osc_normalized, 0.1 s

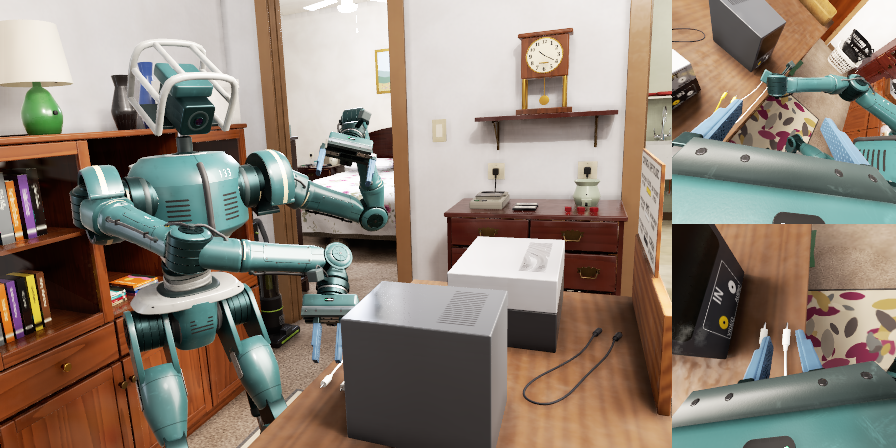R 528 68 48, 50 -48 -72, -69 -72 0, 33. L 301 288 361, 53 -59 -61, -56 -78 27, 110. Base. Camera 1324 -418 494, -82 54 -20, 56 83 -6

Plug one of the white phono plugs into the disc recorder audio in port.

[0.013, -0.014, -0.051, 0.000, 0.002, -0.036, 0.40, 0.000, 0.000, 0.000, 0.000, 0.000, 0.000, -1.00, 0.000, 0.000, 0.000]
